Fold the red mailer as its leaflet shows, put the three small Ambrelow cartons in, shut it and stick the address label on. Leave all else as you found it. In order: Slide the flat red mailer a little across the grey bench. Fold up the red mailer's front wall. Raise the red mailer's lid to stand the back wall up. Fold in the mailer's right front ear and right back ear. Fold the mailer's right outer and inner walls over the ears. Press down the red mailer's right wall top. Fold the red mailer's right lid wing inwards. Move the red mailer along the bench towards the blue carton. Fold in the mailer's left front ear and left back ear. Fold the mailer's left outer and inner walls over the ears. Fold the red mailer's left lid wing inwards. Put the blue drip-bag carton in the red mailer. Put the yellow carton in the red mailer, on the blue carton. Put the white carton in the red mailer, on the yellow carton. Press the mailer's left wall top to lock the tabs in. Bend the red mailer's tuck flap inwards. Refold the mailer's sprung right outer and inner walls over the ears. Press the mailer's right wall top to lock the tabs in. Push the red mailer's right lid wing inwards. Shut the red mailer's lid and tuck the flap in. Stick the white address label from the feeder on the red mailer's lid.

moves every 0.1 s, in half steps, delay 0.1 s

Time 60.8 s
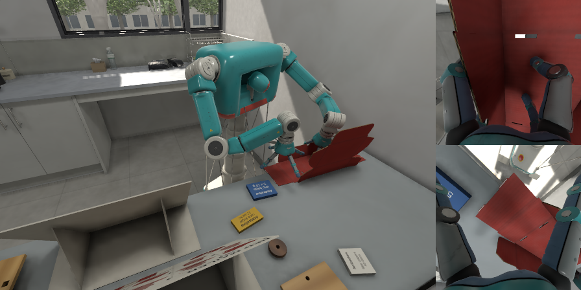C535 R571640419510599504593489536126t500395599i603500602m500604600r396500600e499613409 L623651453493598518590514459096t500553623i561500622m500444623r453500623e640595514

R504500501t500501501i501500500m500498502r502500502 L499522502509498502500t500499500i496500501m500502500r497500501
R511504501t500504504i495500505m500493507r507500507e506494494 L498522501511498503500t500493500i490500501m500509500r514500501
R518508503t500503503i497500502m500497503r503500503e510490491 L500522500515500502500t500492500i490500501m500510500r518500500
R521510506t500501501e514490492 L502522499516500504500
R523510508i503500497m500504496r496500496e517490495 L501522504516500504500t500493501i494500501r516500501
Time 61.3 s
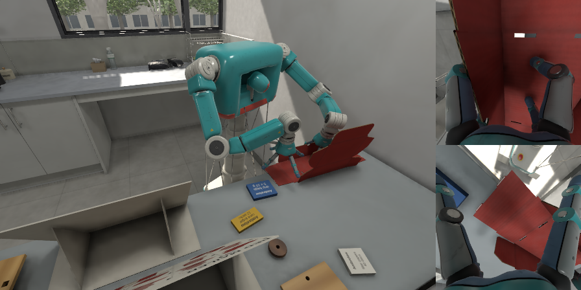C535 R573641419510599504593489536126t500400605i598500607m500597608r403500608e500612408 L623651452492598519590516459088t500552623i552500623m500451623r447500622e640595513

R524510510500502500500t500500499e517490495 Lt500494500i494500500m500504500r512500500
R524510510t500504502i496500502m500496502r504500502e518492499 Lt500494501i494500500m500504500r508500501
R522510510t500505504i499500500m500499500r501500500 Lt500493500i493500499m500505499r507500500
R524510510t500505504i493500505m500493505r507500505 Lt500491500i492500499m500506499r508500500
R521510508t500505504i498500501m500498501r502500501 Lt500493501i495500500m500503500r504500500
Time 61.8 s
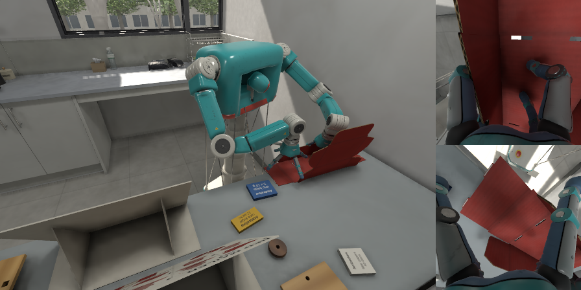C535 R578645422510599504593489535126t500403606i595500609m500595609r405500609e505610408 L624651451493597523590516460076t500547622i546500623m500457623r463500622e639594510

R517506507500502500500t500509506i500500499m500500499r500500499 Lt500494501i499500501m500499501r501500501
R510502505i502500497m500502497r487500488 Lt500496501i501500501m500497501r497500501
R506500505t500505504i503500496m500503496r487500487 Li502500500m500496500
R502498501t500503503i514500486m500515486 Lt500497501r496500501
R502496499t500503503 Li501500500m500497500
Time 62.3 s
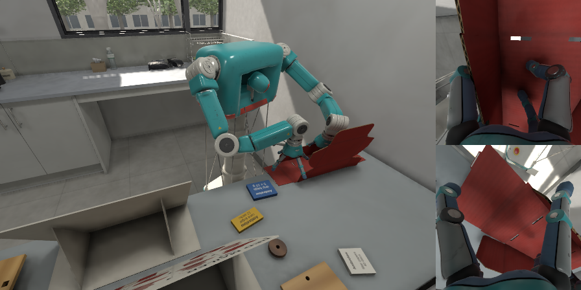C535 R582646423510599504594489534126t500412613i590500614m500590614r403500608e508610409 L624651451494597523590516460074t500546622i544500623m500458624r467500622e639594510

R500494500t500505503 Lr495500501
R500494500t500506504i507500492 Lt500497501i501500501m500498500
hold
R502496499t500504503
R502496499t500504503 Lt500498501
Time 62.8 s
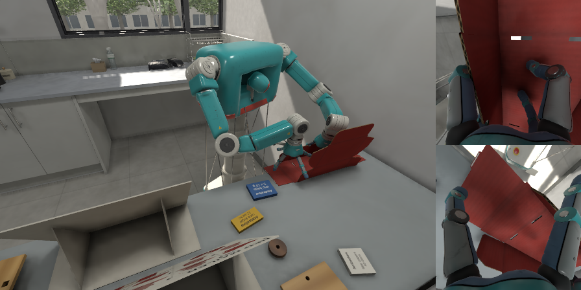C535 R582646423510599504593489534126t500419618i601500603m500602602r397500601e508610409 L624651451494597523590516460078t500546622i548500623m500455623r467500622e639594510

Rt500504503 Li499500500
R500496500t500504502 Lr495500501
Rt500504502
hold
hold
